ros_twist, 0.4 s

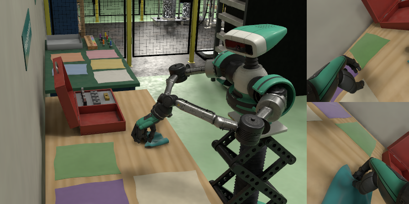R 548 -85 17, -1 0 -100, 100 7 -1, 2, tips 15 29 124, 24 47 124, 6 47 124, -10 42 56, -22 42 51. L 619 149 157, 0 -1 -100, -96 29 0, 31, tips 15 -24 124, 24 -70 125, 6 -70 125, -10 -40 66, -21 -39 60. Base. Camera 978 1469 951, -26 -87 -41, -96 28 2

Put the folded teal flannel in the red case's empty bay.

right_twist: {linear: {x: -0.002, y: -0.001, z: 0.032}, angular: {x: 0.00, y: 0.00, z: 0.00}}
right_gripper: {position: 0.000}
right_thumb: {thumb_x: 0.000, thumb_y: 0.000, thumb_z: 0.000}
right_index: {index_x: 0.000, index_y: 0.000, index_z: 0.000}
right_middle: {middle_x: 0.000, middle_y: 0.000, middle_z: 0.000}
right_ring: {ring_x: 0.000, ring_y: 0.000, ring_z: 0.000}
right_little: {little_x: 0.000, little_y: 0.000, little_z: 0.000}
left_twist: {linear: {x: 0.000, y: 0.000, z: 0.000}, angular: {x: 0.00, y: 0.00, z: 0.00}}
left_gripper: {position: 0.031}
left_thumb: {thumb_x: 0.000, thumb_y: 0.000, thumb_z: 0.000}
left_index: {index_x: 0.000, index_y: 0.000, index_z: 0.000}
left_middle: {middle_x: 0.000, middle_y: 0.000, middle_z: 0.000}
left_ring: {ring_x: 0.000, ring_y: 0.000, ring_z: 0.000}
left_little: {little_x: 0.000, little_y: 0.000, little_z: 0.000}
cmd_vel: {linear: {x: 0.000, y: 0.000}, angular: {z: 0.000}}
